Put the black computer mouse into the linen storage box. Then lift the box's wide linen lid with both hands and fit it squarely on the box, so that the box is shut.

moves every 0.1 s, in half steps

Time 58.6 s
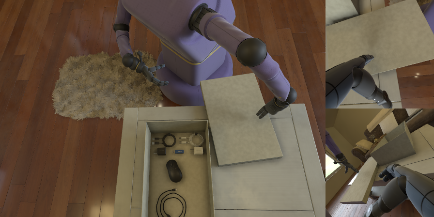C562 R474774442594530519515516402083t517489604i526592607m507592607e406771529 L604775396555571544567431527083t513503605i526370585m507370585e554670390

R572546505481482542500 L511504534499556528500
R574546505481482544500 L503512546493554536500
R574546505481482544500 L497518558489552542500
R574546505481482544500 L493522562487552544500
R574546505481484544500 L491524562487550544500
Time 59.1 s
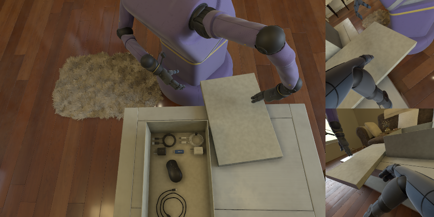C562 R493788443570567525526508404083t517489604i526592607m507592607e413769518 L603780409539591513592462491083t513503605i526370585m507370585e570668400

R570544503481484542500e527482445 L493524562487550546500e546534521
R564540503483484538500e517472436 L495524562489552546500
R556536505485486532500e525476448 L493522560489550544500
R546528505490490526500 L493520554489544540500
R532520505492494518500 L495518546489538536500
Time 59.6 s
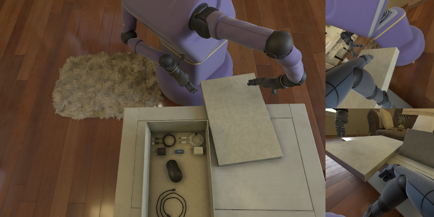C562 R508799443543588522536505407083t517489604i526592607m507592607e421765505 L600787423500600495588497452083t513503605i526370585m507370585e580679404

R516510502496496510500 L497516536491532528500
L498510526494524520500
hold
L500500504
R500496502 L500498502500500500500
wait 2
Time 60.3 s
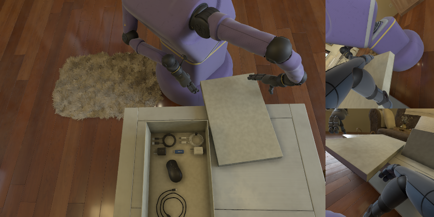C562 R509800444540589521537505407083t517489604i526592607m507592607e423764504 L599789427487599492580506440083t513503605i526370585m507370585e582687404

hold
R500496504 L502498502
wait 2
L500498500
hold
L500498502t502506500
Lt504506500
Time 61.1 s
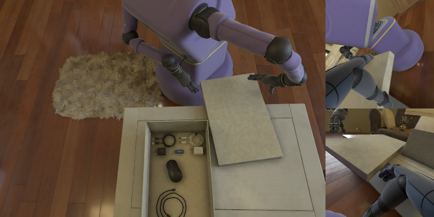C562 R509799444540589521537505407083t517489604i526592607m507592607e423764504 L600789427487599492580506440083t514505605i526370585m507370585e582687404

Lt502500501
Lt501484502
Lt500480502
hold
Lt500493501
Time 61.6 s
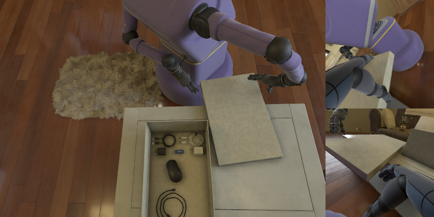C562 R509799444540589521537505407083t517489604i526592607m507592607e423764504 L600789427487599492580506441083t515489607i526370585m507370585e582687404

Lt499500501
Lt499503501
Lt500501500
Lt501498499
Lt501496499
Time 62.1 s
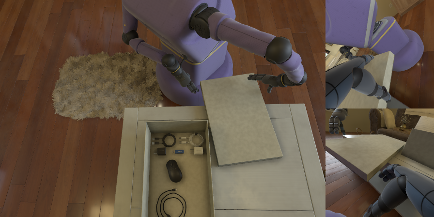C562 R509799444540589521537505407083t517489604i526592607m507592607e423764504 L600789427487599492580506441083t515489608i526370585m507370585e582687404

Lt500499500
Lt501510500
Lt501506500
Lt499501500
Lt500479499
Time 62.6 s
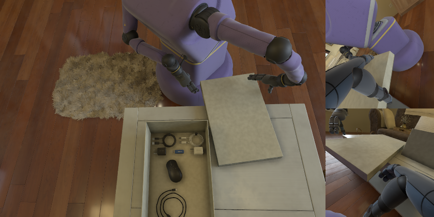C562 R509799444540589521537505407083t517489604i526592607m507592607e423764504 L600789427487599492580506441083t515492608i526370585m507370585e582687404

Lt502468498
Lt503473497
hold
hold
Lt500499500
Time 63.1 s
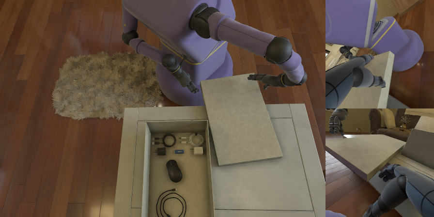C562 R509799444540589521537505407083t517489604i526592607m507592607e423764504 L600789427487599492580506441076t518462605i526370585m507370585e582687404

Lt499502501
Lt499502500
Lt501498498
Lt502495497
L500498502t502494497
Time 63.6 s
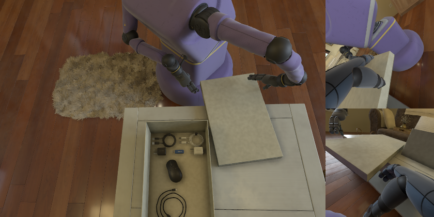C562 R509799444540589521537505407083t517489604i526592607m507592607e423764504 L600789427487599492580506441074t519459604i526370585m507370585e582687404

L500506510494502510500t501495497
L500516520484502520500t502496497
L500524522480502524500t502496498
L500528518480504522500t502496497
R508494504494500504500 L494528512486504516500t502496497
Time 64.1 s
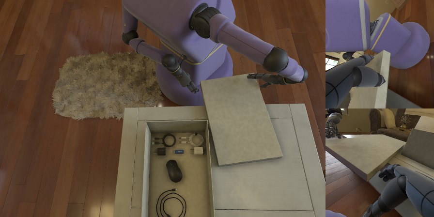C562 R509799444540589521537505407083t517489604i526592607m507592607e423764504 L599795431470593480577512437067t521453600i526370585m507370585e583700404

R516492508488498512500 L490526508494500508500t502497497
R520492508490498512500 L486516504t502498498
R518494504494500506500 L482506502498500500500t502499498
R514494502 L478498504498500498500t500505502
R518492500 L474496506498498498500t497509503
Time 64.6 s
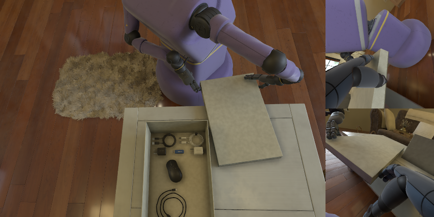C562 R512799444534593515536502407083t517489604i526590607m507590607e426764503 L595798432469593478577510437071t526457600i526370585m507370585e583703403

R522490500e510498496 L470496503498498498500t496511503e496480494
R524490500500496498500i500503500e516496492 L468496503496498500500t495510502
R524488500i500504499 L468496503496498500500t495502501
R524486500i500505499 L468498501t495493499
R522488502i500506499 L472500499498498502500
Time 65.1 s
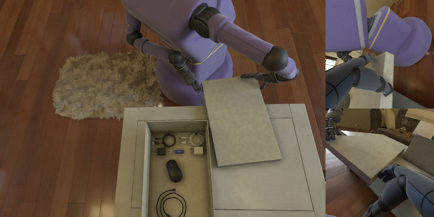C562 R514798443532593515534503406083t517489604i526588607m507588607e429764502 L591796433473593475578506438083t530481606i526370585m507370585e582698403

R520488504i500507498
Ri500508498
Ri500509498
Ri500510498
R522488504 L480504500
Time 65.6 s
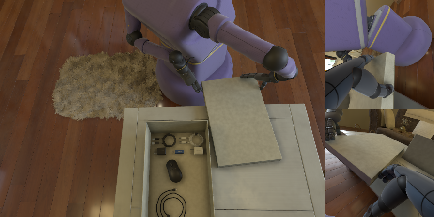C562 R514798443532593515534503406083t517489604i526588607m507588607e429764502 L591796433474593475579505439083t530482606i526370585m507370585e582697403

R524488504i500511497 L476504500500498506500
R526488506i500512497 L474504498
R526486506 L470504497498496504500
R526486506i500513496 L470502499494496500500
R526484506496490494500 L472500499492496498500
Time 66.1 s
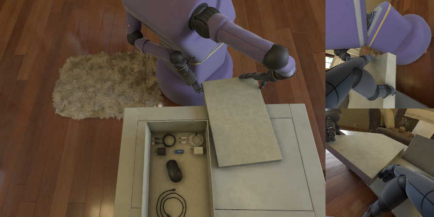C562 R514798442532594515533503406083t517489604i526589607m507589607e430764502 L590796433479594472581500441083t530487606i526370585m507370585e582695402

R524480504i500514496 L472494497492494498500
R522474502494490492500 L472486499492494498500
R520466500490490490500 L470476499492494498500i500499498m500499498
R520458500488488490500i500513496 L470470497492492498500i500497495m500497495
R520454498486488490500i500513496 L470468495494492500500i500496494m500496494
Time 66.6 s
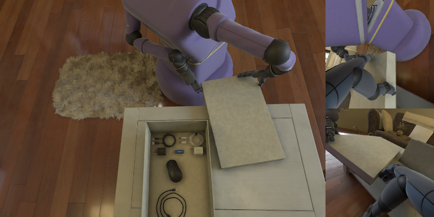C562 R513794441533594509533498406083t517489604i526592607m507592607e429763501 L588790433487593466584493447083t531487605i526367580m507367580e581688402

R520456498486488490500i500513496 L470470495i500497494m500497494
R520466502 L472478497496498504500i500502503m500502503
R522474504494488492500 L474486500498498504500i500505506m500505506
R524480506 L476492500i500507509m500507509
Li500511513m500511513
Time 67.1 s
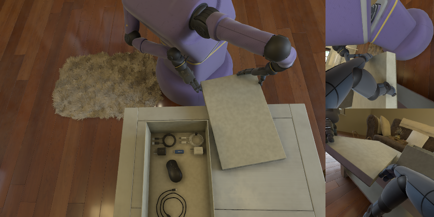C562 R513790439534594505533493406083t517489604i526592606m507592606e427763501 L587785433487593465585492448083t531488605i526367580m507367580e580683403

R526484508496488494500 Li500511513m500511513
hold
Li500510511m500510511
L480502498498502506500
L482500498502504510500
